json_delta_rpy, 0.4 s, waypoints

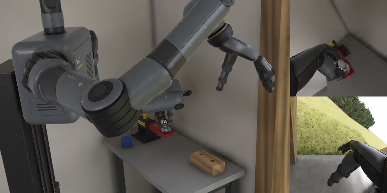R 584 -162 1413, 0 0 -100, 100 0 0, 96, tips 17 -13 122, 29 106 123, 6 107 125, -18 107 121. L 340 540 1016, 0 0 -100, 57 -82 0, 47, tips 16 -15 124, 26 -78 125, 6 -78 125, -13 -40 66. Base. Camera 428 -1072 1713, -10 94 -33, 99 9 -7

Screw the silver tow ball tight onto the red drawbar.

{"right": {"position": {"x": 0.0, "y": 0.1, "z": 0.0}}, "left": {"position": {"x": -2.0, "y": 0.3, "z": 1.2}, "rotation": {"roll": 0.4, "pitch": 0.0, "yaw": 46.5}, "thumb": {"thumb_x": 0.1, "thumb_y": -0.4, "thumb_z": 0.0}, "index": {"index_x": -0.3, "index_y": 0.6, "index_z": 0.0}, "ring": {"ring_x": 0.0, "ring_y": 0.0, "ring_z": -0.6}}}
